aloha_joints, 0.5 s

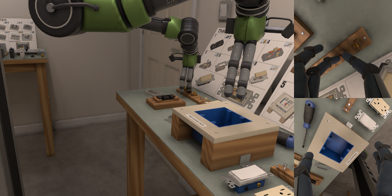R joints 29 0 110 37 -93 119, 461 -360 178, -1 0 -100, -77 -64 1, 126, tips 0 -75 146, 12 74 147, -12 74 147. L joints -23 22 58 -40 -69 -99, 596 74 38, 0 0 -100, 69 73 0, 21, tips 0 6 144, 12 -49 147, -12 -13 147. Torso joints 803. Base. Camera 80 -762 310, 35 88 -32, 93 -37 2
[-0.402, 0.383, 1.006, -0.702, -1.201, -1.728, 0.16, 0.000, 0.006, 0.144, 0.012, -0.049, 0.147, -0.012, -0.013, 0.147, 0.513, 0.005, 1.918, 0.644, -1.629, 2.069, 1.00, 0.000, -0.075, 0.146, 0.012, 0.074, 0.147, -0.012, 0.074, 0.147, 0.803, 0.000, 0.000, 0.000]

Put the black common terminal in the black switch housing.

[-0.404, 0.386, 0.996, -0.704, -1.196, -1.721, 0.14, 0.000, 0.006, 0.144, 0.012, -0.050, 0.147, -0.012, -0.008, 0.146, 0.513, 0.005, 1.918, 0.644, -1.629, 2.069, 1.00, 0.000, -0.075, 0.146, 0.012, 0.074, 0.147, -0.012, 0.074, 0.147, 0.803, 0.000, 0.000, 0.000]
